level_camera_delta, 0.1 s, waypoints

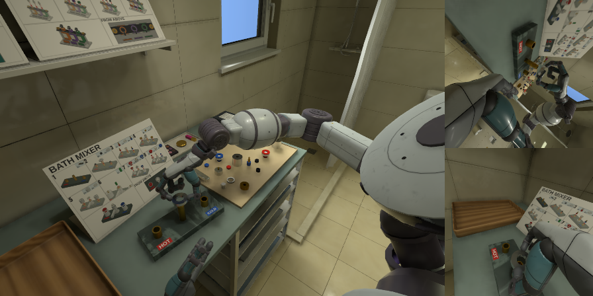R -150 572 535, -1 94 -33, -100 -1 1, 28, tips 24 25 134, 24 92 135, 9 55 78. L -59 532 334, 51 -52 68, 4 -78 -63, 119, tips 21 14 152, 30 -130 154, 6 -130 154. Base. Camera 1504, -1 56 83, 100 1 0

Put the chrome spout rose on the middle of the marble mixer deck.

R498510501500500498486t500509497i501491497m500500500 L499500500501499500500t500500500 B500499500
